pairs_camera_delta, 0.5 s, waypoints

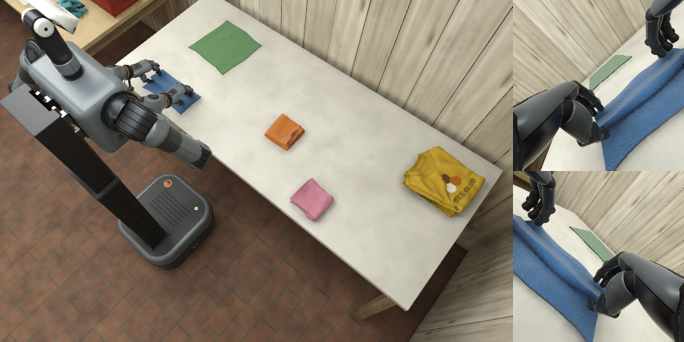R -333 -333 1732, 27 19 95, 48 -88 4, 32, tips 17 23 123, 26 72 125, 6 71 125, -15 71 121. L -483 -445 1793, 26 18 95, -68 73 5, 32, tips 17 -23 124, 26 -71 125, 6 -72 125, -15 -71 121. Base. Camera 2230, -4 -44 -90

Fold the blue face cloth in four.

R: position x=-1 y=+0 z=-2 rotation rx=-14.2 ry=-11.7 rz=+6.3 grip=+18 thumb thumb_x=+0 thumb_y=-9 thumb_z=+0 index index_x=+0 index_y=+8 index_z=+0 middle middle_x=+0 middle_y=+8 middle_z=+0 ring ring_x=-1 ring_y=+9 ring_z=+0 | L: position x=-1 y=+0 z=+0 rotation rx=-14.8 ry=-11.4 rz=+6.1 grip=+18 thumb thumb_x=+0 thumb_y=+8 thumb_z=+0 index index_x=+0 index_y=-8 index_z=+0 middle middle_x=+0 middle_y=-7 middle_z=+0 ring ring_x=+0 ring_y=-8 ring_z=+0 | base forward=+0 left=+0 turn_left=+0.0
